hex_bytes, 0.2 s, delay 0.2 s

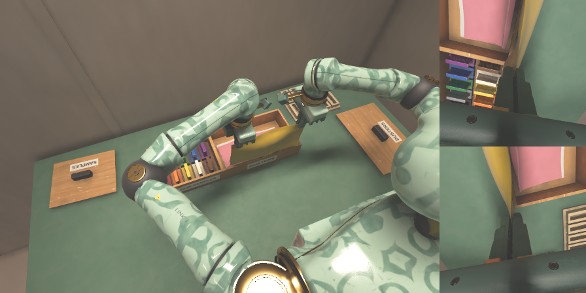R 234 644 498, -1 100 5, -33 -5 94, 2. L 32 645 427, -2 100 4, 34 4 -94, 2. Base. Camera 870, -3 84 54, 100 4 0

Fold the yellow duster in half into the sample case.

80895A8277A97EA7FCFFF7F86A382384F812800FFF800800800
